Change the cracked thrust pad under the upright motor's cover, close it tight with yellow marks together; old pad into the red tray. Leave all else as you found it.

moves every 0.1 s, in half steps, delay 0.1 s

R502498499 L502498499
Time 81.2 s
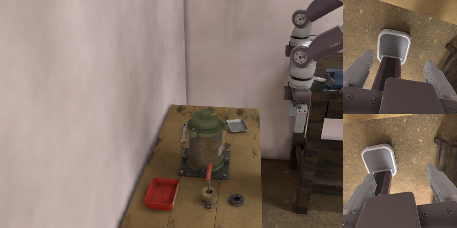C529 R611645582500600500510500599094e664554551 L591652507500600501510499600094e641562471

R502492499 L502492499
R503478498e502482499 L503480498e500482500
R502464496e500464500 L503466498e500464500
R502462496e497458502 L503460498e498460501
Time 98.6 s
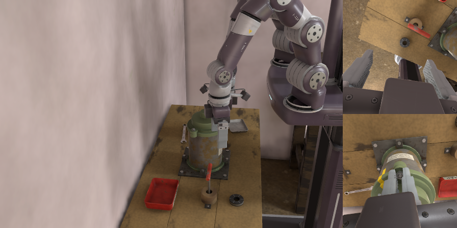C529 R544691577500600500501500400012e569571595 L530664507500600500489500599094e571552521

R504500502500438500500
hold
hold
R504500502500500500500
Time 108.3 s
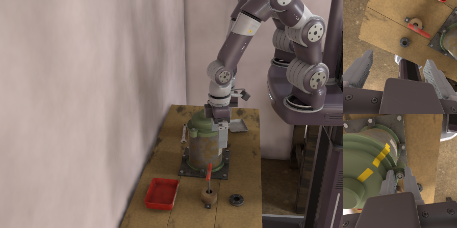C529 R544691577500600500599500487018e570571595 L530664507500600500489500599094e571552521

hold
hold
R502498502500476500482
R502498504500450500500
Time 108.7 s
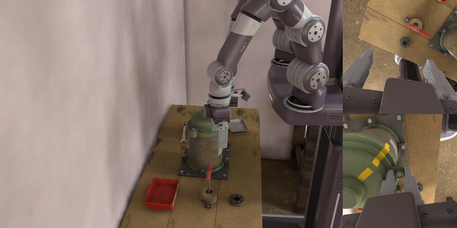C529 R544691577500600500599500489018e570571595 L530664507500600500489500599094e571552521

R504498502500426500500
R504498502500408500500
R502498502500402500500
R502498502500400500500
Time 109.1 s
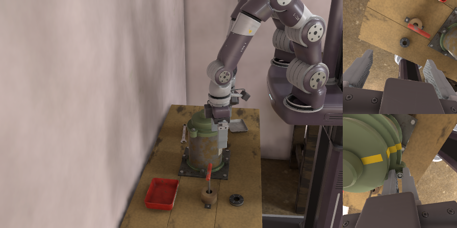C529 R544690577500600500588500548012e570571595 L530664507500600500489500599094e571552521

R502498502500400500500
R502498502500398500500
R502498502500398500500
R502498502500398500500
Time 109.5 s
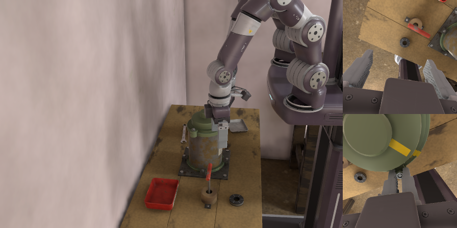C529 R544690577499600500530500595012e570571595 L530664507500600500489500599094e571552521

R502498502500400500500
R502498502500398500500
R502498500500400500500
R502498500500400500500
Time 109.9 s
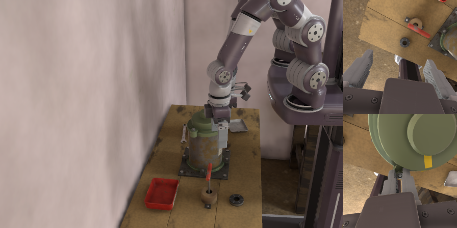C529 R544690577499600500455500589012e570571595 L530664507500600500489500599094e571552521

R502498500500398500500
R502498500500398500500
R502498500500400500500
R504498500500400500500
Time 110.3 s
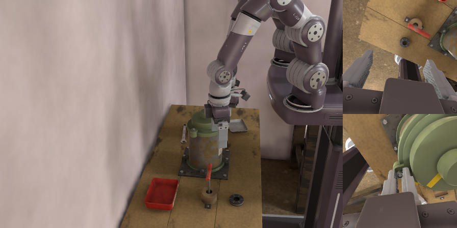C529 R544690578499600500405499532012e570571595 L530664507500600500489500599094e571552521

R504498500500398500500
R504498500500400498500
R504498500500398498500
R504498500500398500500
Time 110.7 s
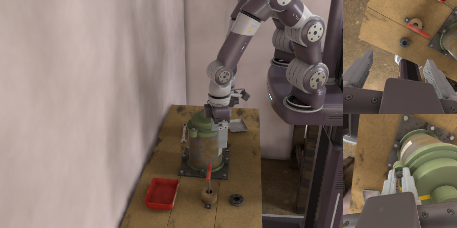C529 R544690578500600500410500457012e570571595 L530664507500600500489500599094e571552521

R504498500500398500500
R506498499500400500500
R506498499500400498500
R506498501500400498500
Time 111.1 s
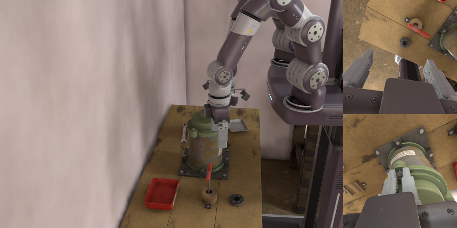C529 R543690577499600500466500406012e570570595 L530664507500600500489500599094e571552521

R506498501500398498500
R506498501500406498500
R506498501500442500500
R506498501500480500500
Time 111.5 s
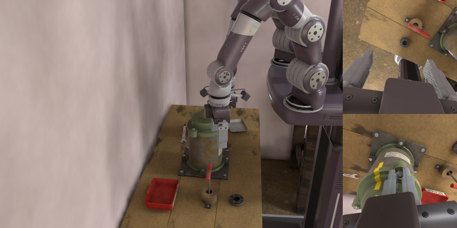C529 R543690577499600500535501406012e570571595 L530664507500600500489500599094e571552521

hold
hold
R506500501500524498510
R506500501498552498506
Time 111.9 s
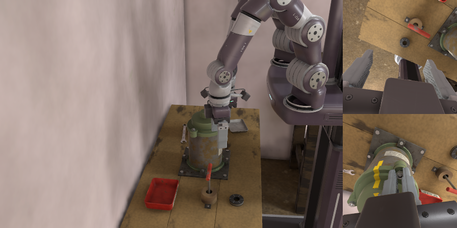C529 R543690577499600500537501407013e570570595 L530664507500600500489500599094e571552521

R504498502498580500500
R502498502500598500500
R500498502500608500500
R500498502500608500500
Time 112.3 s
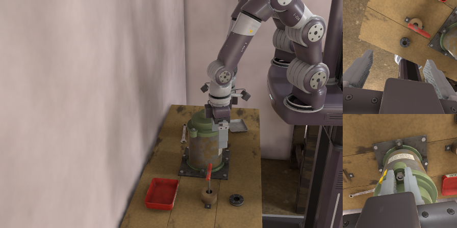C529 R544690577500600500474500404018e570571595 L530664507500600500489500599094e571552521

R502498502500608500500
R502498502500610500500
R502498502500610500500
R502500502500608500500
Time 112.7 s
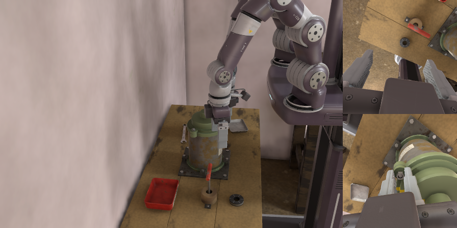C529 R544690577500600500410500456018e570571595 L530664507500600500489500599094e571552521

R502500502500608500500
R502498502500610500500
R502498502500610500500
R504498502500610500500
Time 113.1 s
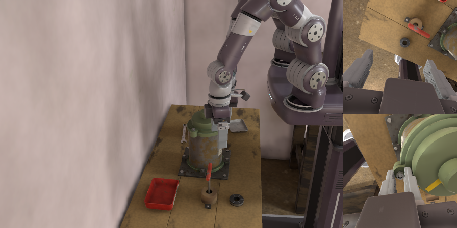C529 R544690577500600500407500536018e570571595 L530664507500600500489500599094e571552521

R504498502500608500500
R502498502500608500500
R502498502500610500500
R502498502500608500500
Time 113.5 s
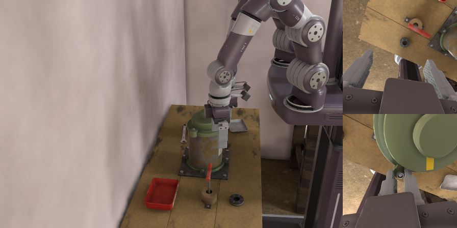C529 R544690577500600500464500593018e570571595 L530664507500600500489500599094e571552521

R502498502500610500500
R502500502500610500500
R502500502500610500500
R502498502500610502500
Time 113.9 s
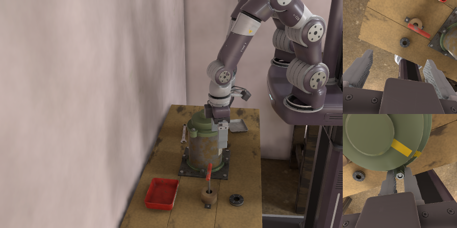C529 R544690577500600500546500589018e570571595 L530664507500600500489500599094e571552521

R504498502500610502500
R504498502500608500500
R502498502500608500500
R502498502500602500500
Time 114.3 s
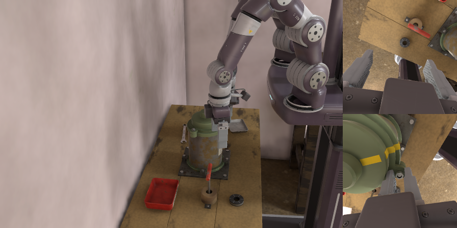C529 R544690577500600500597500526018e570571595 L530664507500600500489500599094e571552521

R502498502500564500500
R502498502500520502500
hold
R504500502500500500500
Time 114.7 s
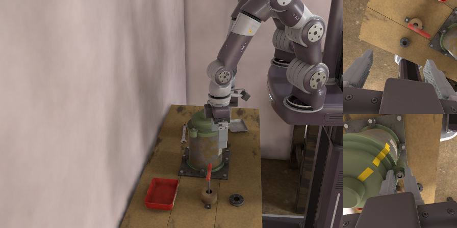C529 R544690577500600500599501487018e570571595 L530664507500600500489500599094e571552521

hold
R502498502
R502498502500496500482
R502498502500476500500
